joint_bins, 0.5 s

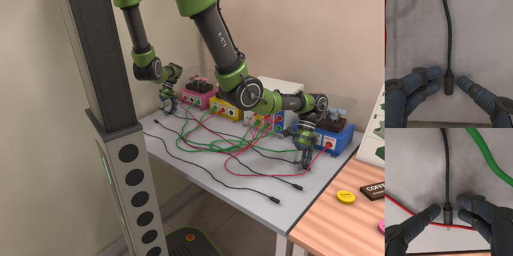R joints 4 16 57 -16 -108 -21, 482 -278 21, 4 -3 -100, 95 31 3, 21, tips 0 -19 145, 12 18 147, -12 19 147. L joints 45 5 72 -24 -107 -36, 295 495 17, 2 4 -100, -99 -16 -3, 21, tips 0 20 145, 12 -19 147, -12 -18 146. Torso joints 829. Base. Camera -267 -834 701, 41 77 -49, 85 -51 -10

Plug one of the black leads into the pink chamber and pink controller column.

131 132 121 126 132 126 43 128 128 128 128 128 128 128 128 128 128 128 128 128 128 128 43 128 128 128 128 128 128 128 128 128 128 128 128 128
